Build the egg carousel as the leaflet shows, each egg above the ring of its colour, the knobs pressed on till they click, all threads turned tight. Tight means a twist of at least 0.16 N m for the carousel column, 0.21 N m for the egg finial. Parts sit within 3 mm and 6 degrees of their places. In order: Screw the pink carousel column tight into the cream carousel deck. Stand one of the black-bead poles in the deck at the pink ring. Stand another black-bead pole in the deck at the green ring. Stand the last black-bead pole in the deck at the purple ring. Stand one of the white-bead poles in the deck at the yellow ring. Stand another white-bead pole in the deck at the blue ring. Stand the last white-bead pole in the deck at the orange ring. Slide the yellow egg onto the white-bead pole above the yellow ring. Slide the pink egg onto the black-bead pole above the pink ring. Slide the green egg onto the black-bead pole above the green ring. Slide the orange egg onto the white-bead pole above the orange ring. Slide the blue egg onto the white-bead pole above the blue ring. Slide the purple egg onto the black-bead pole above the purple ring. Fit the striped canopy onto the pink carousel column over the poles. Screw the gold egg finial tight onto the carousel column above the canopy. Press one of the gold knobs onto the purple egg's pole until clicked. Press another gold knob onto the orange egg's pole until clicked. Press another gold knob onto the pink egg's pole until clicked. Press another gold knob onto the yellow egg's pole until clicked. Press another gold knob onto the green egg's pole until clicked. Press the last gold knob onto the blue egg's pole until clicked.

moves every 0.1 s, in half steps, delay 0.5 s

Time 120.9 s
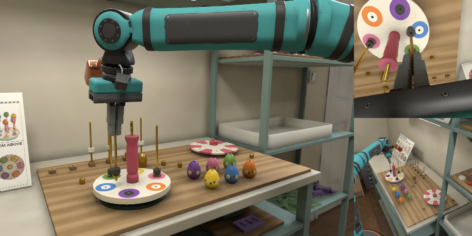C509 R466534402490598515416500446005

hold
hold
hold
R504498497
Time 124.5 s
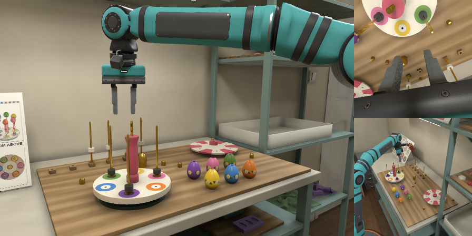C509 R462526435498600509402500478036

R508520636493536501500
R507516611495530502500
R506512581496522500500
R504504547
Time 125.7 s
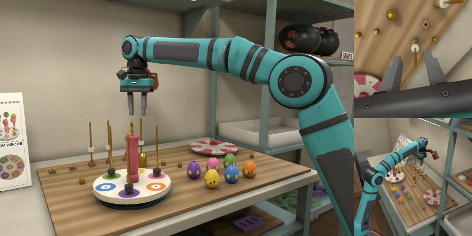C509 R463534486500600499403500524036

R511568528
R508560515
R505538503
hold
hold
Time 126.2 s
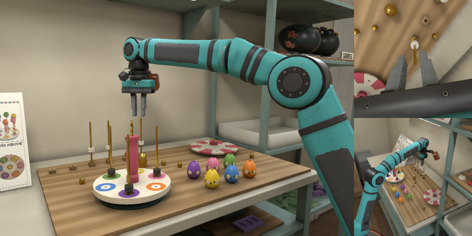C509 R465536489500600499403500524022

R501498498500500500478
hold
hold
hold
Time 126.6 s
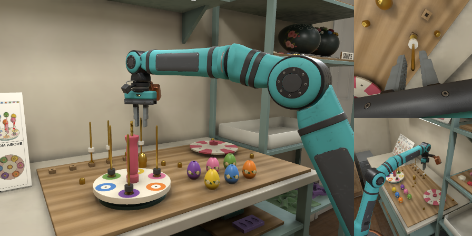C509 R466547493500600499403500524022

hold
hold
R503476499
R503454495501500503500
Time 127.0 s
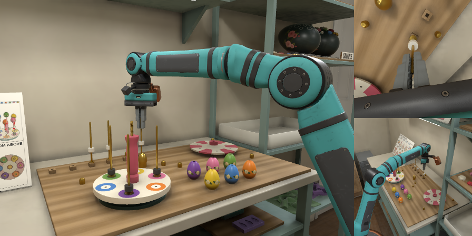C509 R466547492500600499403500524005

R505424478
R506408452
R509418411
R511438376
R514468348
R513486336
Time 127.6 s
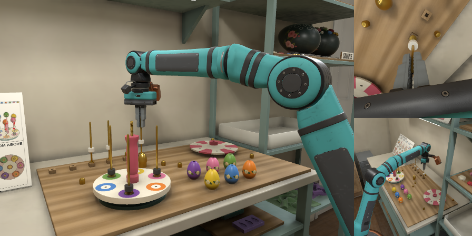C509 R465545492500600499403500524005

R514498335500500500500
R513504336
R513508341
R514516352
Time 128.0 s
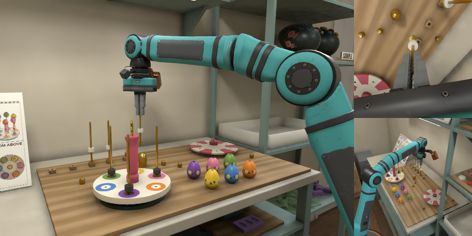C509 R466533481499600500403499524005

R511526385
R509532424
R504526462
R502516483
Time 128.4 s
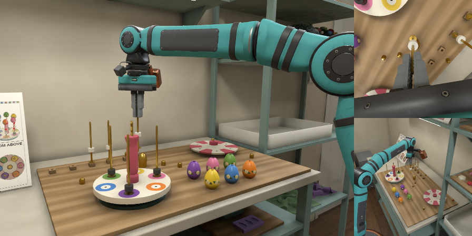C509 R468532455499600500403499524005

hold
R504498497
hold
hold
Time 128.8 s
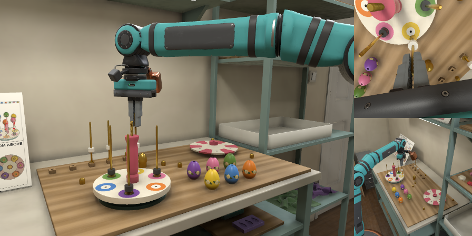C509 R470536435499600500403499524005

hold
R503498499
R504502500
R504506500
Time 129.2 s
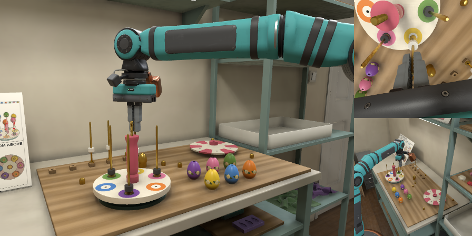C509 R470538433499600500403499524005

R503508499
R503508499
R501508498
R503508499
R504510497
R504510497
hold
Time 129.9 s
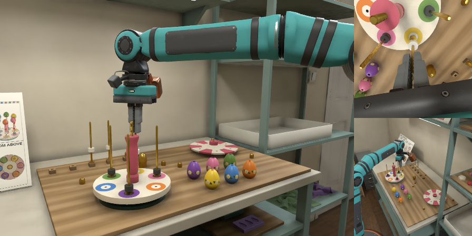C509 R470539433499600500403499524005

R503502499
hold
hold
R503496499500500500531
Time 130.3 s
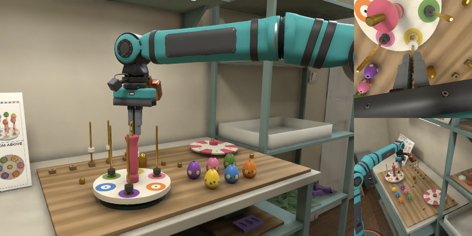C509 R470541433499600500403499524005

R503492499
R504474497501500498500
R503450499
R497412505
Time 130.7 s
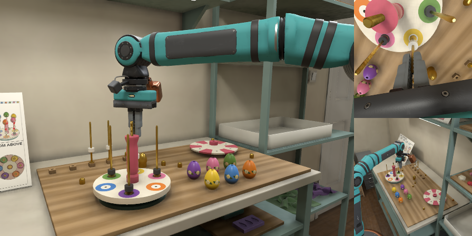C509 R470542433499600500403499524005

R490388515
R477398538
R458430557
R428476576
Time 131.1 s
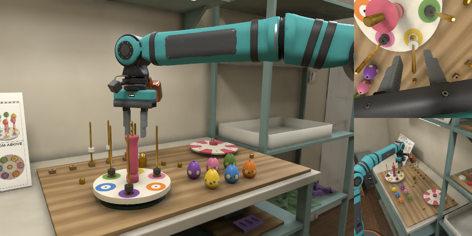C509 R470541433499600500403500524036

R398512583500498500500
R374534582
R359544575500498500500
R356544564500498500500
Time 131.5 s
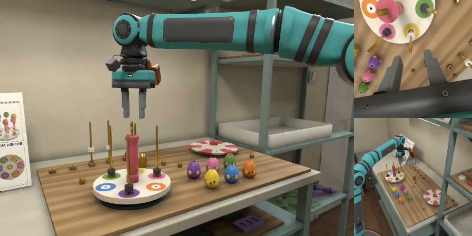C509 R468525437500600500403500524036

R362542556
R384534545
R412526532
R449514517
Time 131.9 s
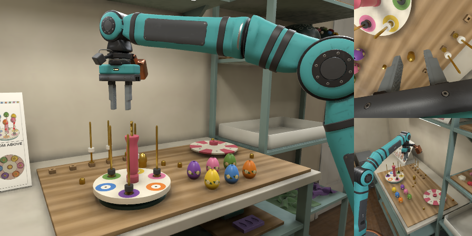C509 R454525448500600500403500524036

hold
hold
hold
R503498499500498500500
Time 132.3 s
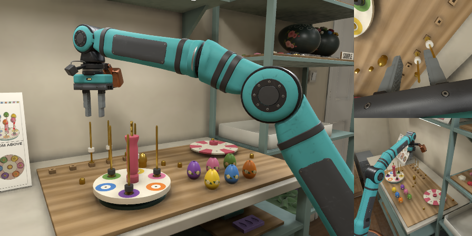C509 R430533459501600500403501523036

hold
hold
R503496499
R504498506
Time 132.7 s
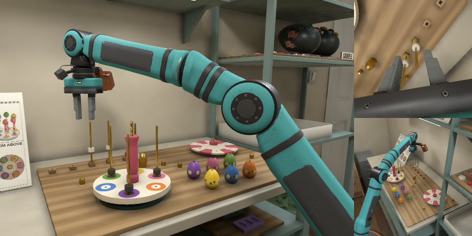C509 R425534460500600500403500523036

R505504521
R511522532500500500486
R512548539
R511564532
R506564519
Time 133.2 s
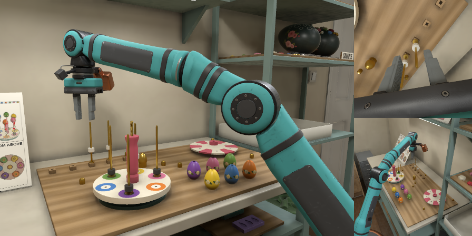C509 R425534460501600500402501522036

R505548507
R504526500
hold
hold
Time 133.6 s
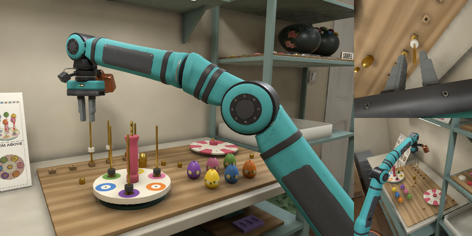C509 R426538465501600500402501522022

R501496498502500501478
hold
hold
hold
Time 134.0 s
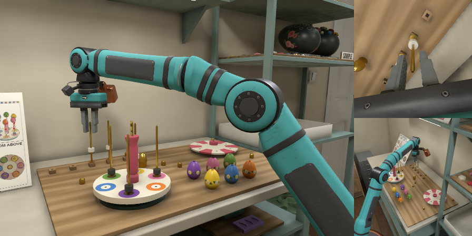C509 R426547467501600500402501522022

hold
hold
R503480499
R504464496499500502500
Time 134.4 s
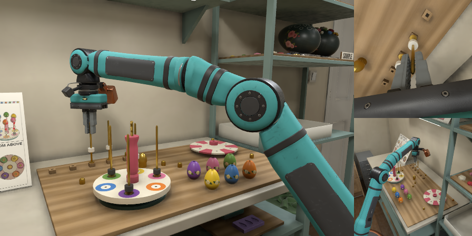C509 R426547467501600500402500522005

R508452479
R514452458
R522460420500502500500
R531470388
R540478363
R546482355
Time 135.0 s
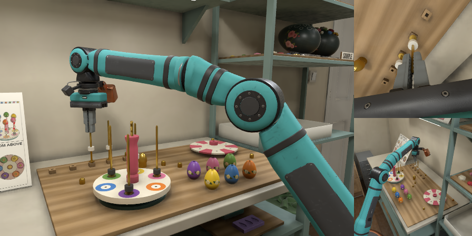C509 R426545467500600500402500522005

R552484352
R558484353499502502500
R569484358
R577484364
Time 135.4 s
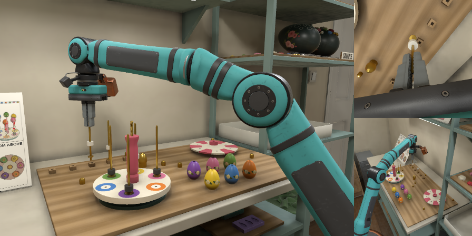C509 R429539457500600500403500523005

R585486375498502499500
R585492388
R571502412
R551512438
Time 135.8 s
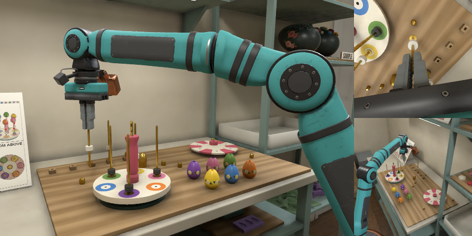C509 R436537434500600500403500523005

R530514468
R514508485
hold
hold
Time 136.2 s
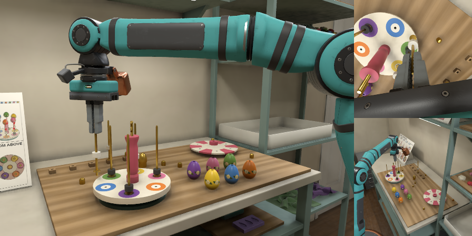C509 R449535413500600500403499524005

hold
hold
hold
hold
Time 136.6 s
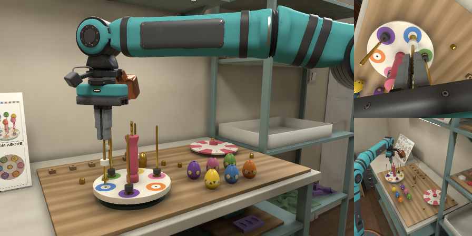C509 R456538406500600500403500524005

R503498499
R502500501
R502504501
R502506501
R503508499
R503508499
R504510497
R502510496
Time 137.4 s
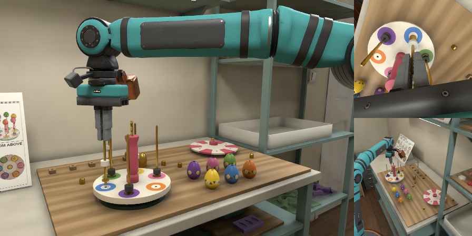C509 R456538406500600500403500524005

R502510496
R501508498
R503506499
hold
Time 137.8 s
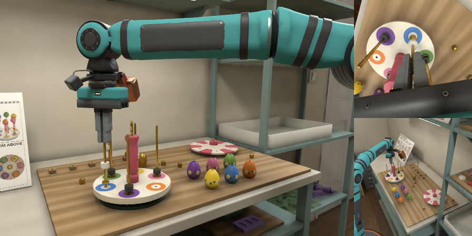C509 R456539406500600500403500524005

hold
hold
R503496499500500500531
R503492499
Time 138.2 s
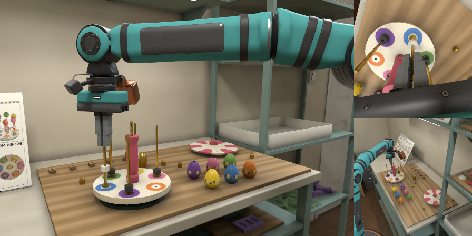C509 R456541406500600500403500524005

R503476499
R502456501
R504430511
R504414527
